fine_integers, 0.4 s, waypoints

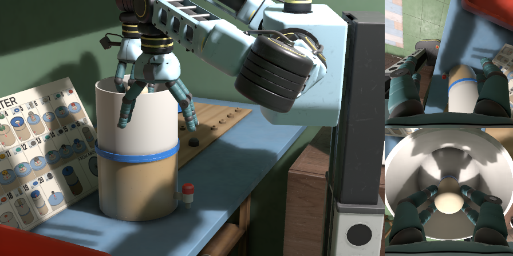R 412 40 282, 0 -1 -100, -33 -94 1, 39, tips 19 -27 130, 19 28 130, -19 29 131, -19 -28 130. L 330 285 297, 0 0 -100, 100 -5 0, 112, tips 18 66 131, 19 -66 131, -19 -66 131, -19 66 131. Base. Camera 182 1366 640, 7 -95 -31, -100 -8 1
41183,3968,28181,30903,-5259,14,3932,1913,-2726,12986,1857,2827,13042,-1857,2854,13065,-1857,-2800,13049,32955,28509,29657,22790,21600,-79,11170,1826,6586,13066,1857,-6622,13103,-1857,-6620,13113,-1857,6588,13124,0,0,0

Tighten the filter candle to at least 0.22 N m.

41188,3925,28129,29484,10551,-85,3923,1911,-2715,12982,1857,2843,13043,-1857,2827,13066,-1857,-2900,13049,32950,28525,29643,22801,21609,-59,11170,1825,6588,13063,1857,-6661,13107,-1857,-6591,13125,-1857,6617,13152,-15,20,1
